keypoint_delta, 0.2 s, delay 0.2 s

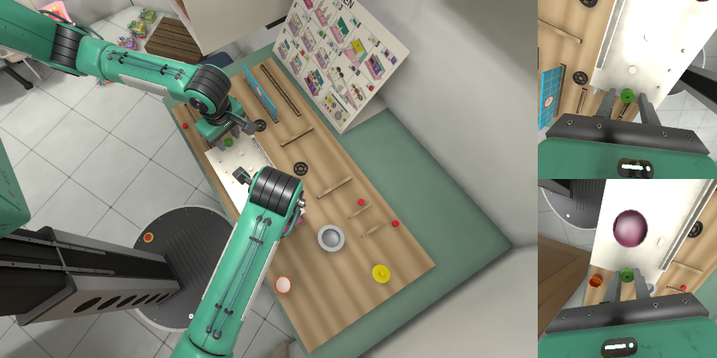R -13 655 146, 0 100 0, 48 0 88, 22. L -145 663 362, 0 100 0, -70 0 -72, 41. Base. Camera 1620, -5 93 35, 100 6 0

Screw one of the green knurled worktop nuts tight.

R499509501509500518489500481 L499504500530500530473500471 B500500500
